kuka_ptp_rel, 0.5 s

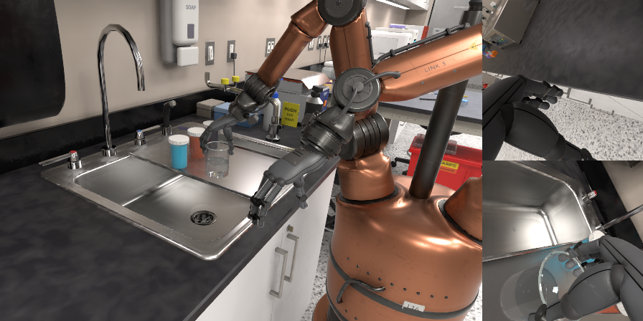R joints -52 14 -138 137 99 21 -113, 138 -537 1006, 0 0 -100, 50 -87 1, 67, tips 12 0 106, 18 79 106, 4 80 106, -11 78 102. L joints -39 40 9 92 -53 35 50, 452 -194 1090, 1 0 -100, -86 51 0, 81, tips 13 10 103, 18 -89 104, 3 -89 105, -11 -90 102. Torso joints 124. Camera 901 -12 1383, -79 -46 -40, -53 85 6

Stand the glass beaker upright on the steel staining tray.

R: PTP_REL {A1 -1.37, A2 0.51, A3 -1.41, A4 -0.21, A5 -2.13, A6 -0.01, A7 2.28}
R: GRIP(52.0)
